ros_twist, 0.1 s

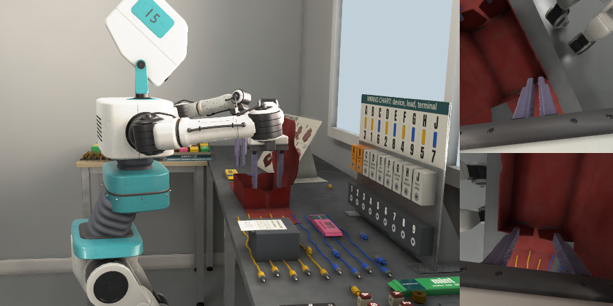R 463 -109 89, 1 0 -100, 98 -21 1, 72. L 461 126 117, -9 -24 -97, -85 53 -5, 10. Base. Camera -186 -1462 444, 35 92 -16, 94 -35 1

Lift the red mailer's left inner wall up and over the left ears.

right_twist: {linear: {x: 0.001, y: -0.011, z: -0.015}, angular: {x: 0.35, y: 0.00, z: 0.00}}
right_gripper: {position: 0.071}
left_twist: {linear: {x: 0.123, y: 0.172, z: 0.003}, angular: {x: 0.25, y: -0.24, z: -1.22}}
left_gripper: {position: 0.007}
cmd_vel: {linear: {x: 0.000, y: 0.000}, angular: {z: 0.00}}
